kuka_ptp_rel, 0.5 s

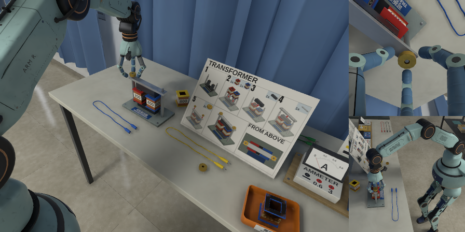R joints -5 47 60 0 66 -79, 632 61 966, 0 1 -100, 10 99 1, 43, tips 0 -30 147, 25 14 146, -25 15 147. Torso joints 288. Base. Camera -102 -390 1423, 73 24 -63, 36 -93 5

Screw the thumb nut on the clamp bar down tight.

PTP_REL {A1 -0.01, A2 -0.08, A3 0.14, A4 -0.06, A5 -0.09, A6 -61.13}
GRIP(42.5)
